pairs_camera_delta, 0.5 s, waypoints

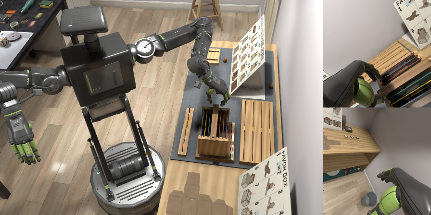R -465 145 1196, 7 67 74, 40 66 -64, 96, tips 15 -12 123, 21 106 124, 4 106 125, -13 107 122, -28 104 102. L 252 -26 1503, 2 69 72, -98 -13 16, 36, tips 15 -22 124, 24 -73 125, 6 -73 125, -10 -40 66, -21 -39 60. Base. Camera 1332, -7 -67 -74

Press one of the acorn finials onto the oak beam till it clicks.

R: position x=+0 y=-2 z=+1 rotation rx=-0.1 ry=+0.0 rz=+0.0 | L: position x=+0 y=-2 z=+1 rotation rx=-0.1 ry=+0.0 rz=+0.0 grip=+1 thumb thumb_x=+0 thumb_y=+1 thumb_z=+0 index index_x=+0 index_y=+0 index_z=+0 middle middle_x=+0 middle_y=+0 middle_z=+0 ring ring_x=+0 ring_y=+0 ring_z=-1 little little_x=-1 little_y=+0 little_z=-1 | base forward=+51 left=-14 turn_left=+1.5
